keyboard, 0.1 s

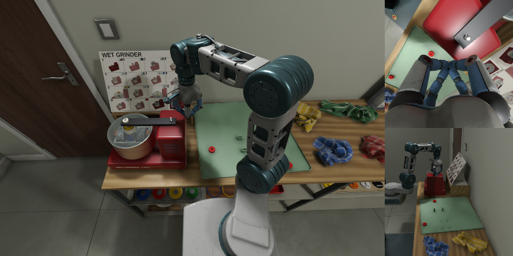R -19 502 475, 0 100 0, -4 0 100, 6, tips 0 -13 154, 12 0 153, 0 12 154, -13 0 154. Base. Camera 776, 0 79 62, 100 0 0

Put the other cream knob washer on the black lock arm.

> a15 r6 s1 q2 x6
